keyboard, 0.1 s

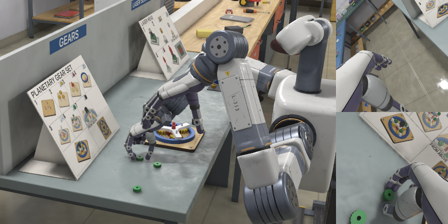R -50 810 1647, 0 100 0, -100 0 10, 31, tips 15 24 124, 24 70 125, 6 70 125, -10 40 66, -21 39 60. L 39 489 1157, 0 100 0, 96 0 -27, 96, tips 15 12 123, 21 -106 124, 4 -106 125, -13 -107 122, -28 -104 102. Camera 828, 2 37 93, 100 -5 0

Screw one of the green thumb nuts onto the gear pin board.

-
